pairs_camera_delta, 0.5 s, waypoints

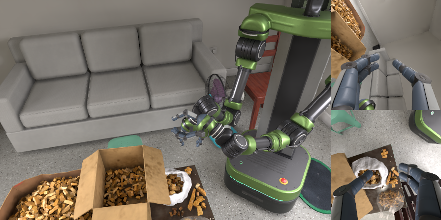R 123 163 1198, 4 80 60, 100 -2 -4, 57, tips 0 -38 145, 12 36 147, -12 36 147. L 40 57 951, -95 -3 32, -4 -97 -22, 29, tips 0 24 145, 12 -22 146, -12 -22 146. Camera 1078, -5 -80 -60

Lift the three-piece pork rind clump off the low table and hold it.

R: position x=+6 y=+101 z=+76 grip=+1 thumb thumb_x=+0 thumb_y=+0 thumb_z=+0 index index_x=+0 index_y=+0 index_z=+0 middle middle_x=+0 middle_y=+0 middle_z=+0 | L: position x=+6 y=+101 z=+76 grip=+1 thumb thumb_x=+0 thumb_y=+0 thumb_z=+0 index index_x=+0 index_y=+0 index_z=+0 middle middle_x=+0 middle_y=+0 middle_z=+0
